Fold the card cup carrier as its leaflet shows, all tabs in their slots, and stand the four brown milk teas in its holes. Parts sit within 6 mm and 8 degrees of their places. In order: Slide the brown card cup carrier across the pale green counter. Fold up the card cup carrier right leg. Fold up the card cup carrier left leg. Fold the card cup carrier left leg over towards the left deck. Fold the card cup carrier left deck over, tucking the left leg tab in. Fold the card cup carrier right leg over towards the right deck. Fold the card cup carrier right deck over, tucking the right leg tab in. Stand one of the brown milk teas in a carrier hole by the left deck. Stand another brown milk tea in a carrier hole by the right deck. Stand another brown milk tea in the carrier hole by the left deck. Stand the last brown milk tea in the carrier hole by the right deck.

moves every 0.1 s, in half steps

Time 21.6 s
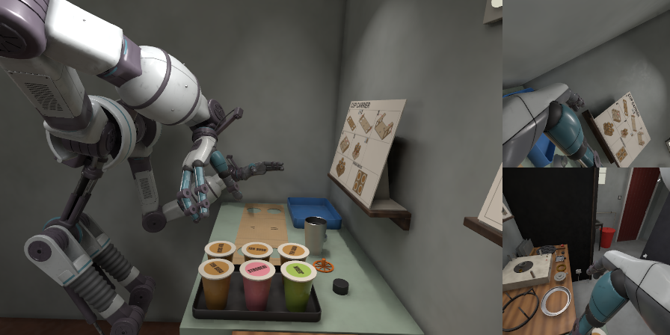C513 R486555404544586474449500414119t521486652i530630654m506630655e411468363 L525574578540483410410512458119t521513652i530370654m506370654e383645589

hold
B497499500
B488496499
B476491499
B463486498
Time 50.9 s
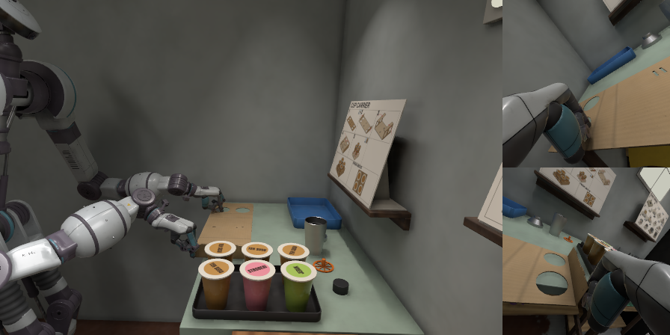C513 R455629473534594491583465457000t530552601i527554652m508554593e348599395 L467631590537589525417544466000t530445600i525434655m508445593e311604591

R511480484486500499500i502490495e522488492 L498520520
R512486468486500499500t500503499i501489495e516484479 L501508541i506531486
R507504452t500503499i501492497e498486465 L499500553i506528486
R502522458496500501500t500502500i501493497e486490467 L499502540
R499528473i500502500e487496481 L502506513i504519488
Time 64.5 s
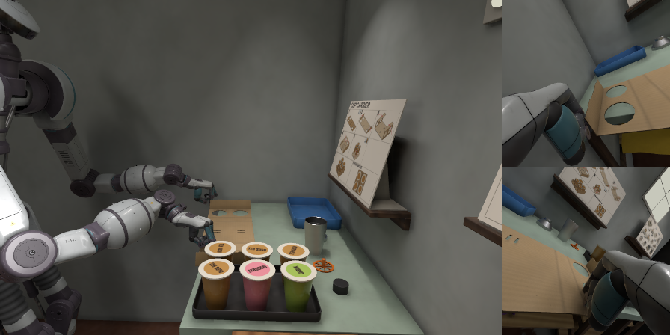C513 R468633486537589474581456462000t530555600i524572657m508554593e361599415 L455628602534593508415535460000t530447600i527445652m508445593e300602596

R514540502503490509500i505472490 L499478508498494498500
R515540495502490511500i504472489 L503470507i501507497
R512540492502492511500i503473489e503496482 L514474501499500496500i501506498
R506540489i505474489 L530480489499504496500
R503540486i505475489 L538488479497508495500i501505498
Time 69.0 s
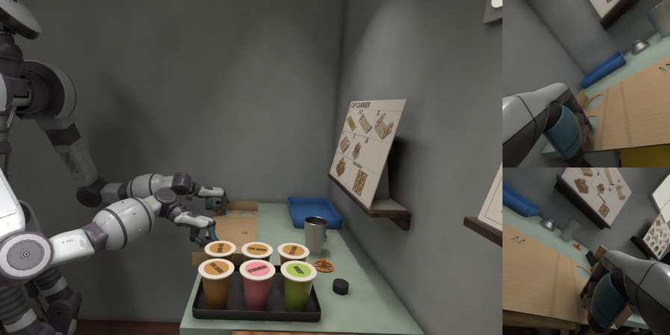C513 R470632483535591478585459466000t529551601i526556652m508554593e362597409 L472630581535591522414541469000t530446600i526441653m508445593e317608578

R486514485493486505500i499500498 L479508514506516503500
R475510471489474506500i499500499 L461510525509526504500
R465508459486466508500i498501499e487476406 L447508523508522501500
R462508461488468508500i498501499 L447506511i500498501
R462508475493478507500t500502500i498502499 L457508502
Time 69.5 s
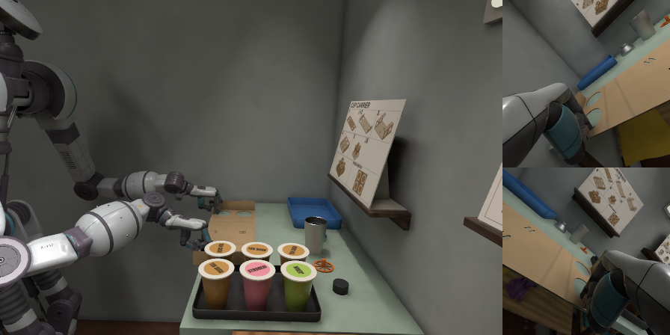C513 R464631477536590478591461490000t529552601i526558653m508554593e360594394 L462630585538590522411542484000t530446600i526440654m508445593e307604591

R465508492i498502500 L471504501498500502500
R471510501i498503500 L489492502495500503500i500501500
R483506503502502500500t501502499i497503500 L497478504491500503500
R497492504508506499500i497503500 L484480509486496501500i500501500
R510472510516508499500i499502501 L463490516480490498500
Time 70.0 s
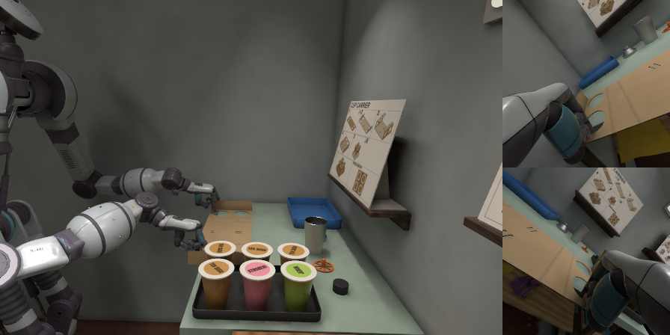C513 R460630477536591480591461488000t530553601i526559653m508554593e356594391 L458627586537592516410539479000t530446600i526439654m508445593e303603594

R510466534523504498500t500502499e507502516 L449498525476484498500
R507472562525496498500i500501500e510506524 L451502536474482497500
R505478582527492497500i500499500e508510534 L459504547472482497500
R508484593529490497500e503514539 L469510557472482497500
R509486597531490496500i500499500e503514541 L487512563472480497500
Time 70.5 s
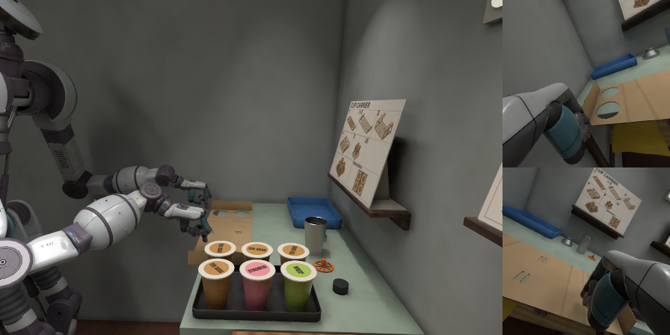C513 R462624493538592500591462483000t530555600i526560654m508554593e358596397 L449627595538592501416535460000t530446600i526440654m508445593e291603593

R508490599533488496500e500514543 L503516560474482497500
R508496601533488496500e498516544 L522518547478484498500
R508498601535488496500e497514548 L533514530486490499500
R508502601535488496500e497514548 L536510513492494499500
R508504601536488494500e495514550 L530508503
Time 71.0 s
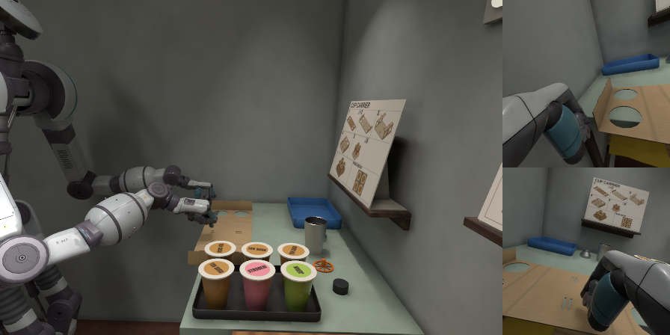C513 R465622522540586532592464481000t530555600i526560654m508554593e359599409 L455630604541591490422529445000t530446600i526440654m508445593e296603592

R508506603534488494500e494516556 L516506499
R508510601534488494500e493514560
R510512601533490496500e493514564
R508518599531490496500e492512568 L500500500
R506520591e495508572
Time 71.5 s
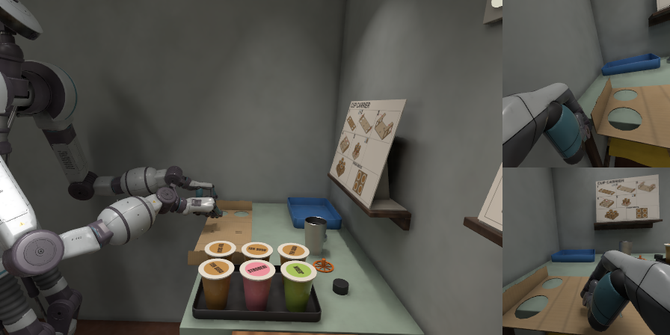C513 R467625548539572557592466480000t530555600i526560654m508554593e358602425 L456631604540591491422529445000t530446600i526440654m508445593e298604592

R504522576e498504569
R504522558e500502557
R501526539502500500500e497502540
R501516518
hold
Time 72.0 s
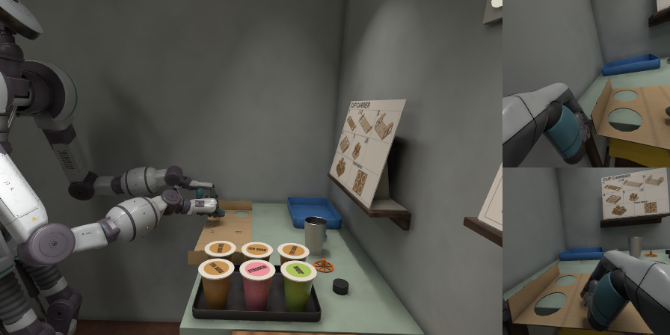C513 R468629559539571558592466480000t530555600i526560654m508554593e358603437 L456631604541591491422529445000t530446600i526440654m508445593e299604592

hold
hold
hold
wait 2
R500498500 L498498500
hold
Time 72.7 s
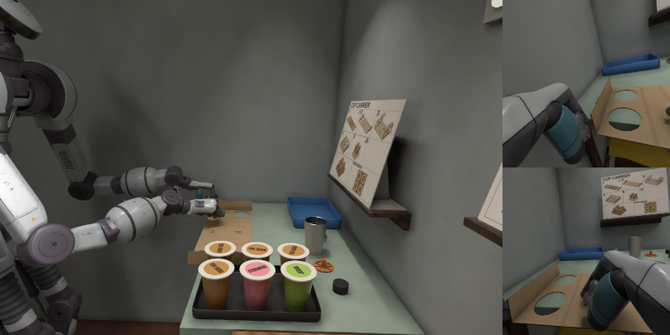C513 R468629559539571558592466480000t530555600i526560654m508554593e358603437 L456630604541591491422529445000t530446600i526440654m508445593e298604592

hold
L500500500
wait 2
R498510500 L498506498
R494522501 L497512491
R492530501500498500500 L496516487500498502500
R496528501 L499510484
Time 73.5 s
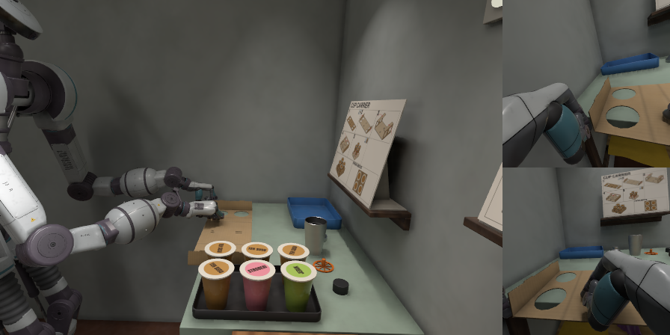C513 R467632559539571559592466481000t530555600i526561654m508554593e356604438 L456632603540591491422529445000t530446600i526440654m508445593e298604590

R498524500 L501506482
R500530500 L502504480
R502530500 L501498482500500500500e499504496
Ri500496499 L503488484i500502499
R504530501 L506476487i501505499
